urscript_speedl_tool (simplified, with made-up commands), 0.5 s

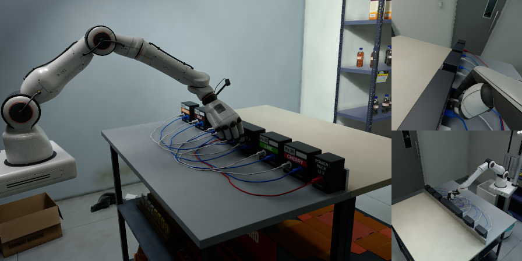R 159 442 1332, 34 92 18, 37 4 -93, 0, tips 20 53 176, 23 81 178, 10 64 89, -15 61 80, -31 60 72. Base. Camera 492, -1 28 96, 100 4 0

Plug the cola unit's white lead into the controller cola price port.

speedl(in_tool([-0.008, 0.003, -0.004, 0.00, 0.00, 0.00]), a=5)
rq_move(255)
set_thumb([-0.011, -0.031, 0.012])
set_index([-0.006, 0.034, 0.014])
set_middle([0.000, 0.000, 0.000])
set_ring([0.000, 0.000, 0.000])
set_little([-0.002, 0.000, 0.002])
set_base([0.000, 0.000, 0.000])
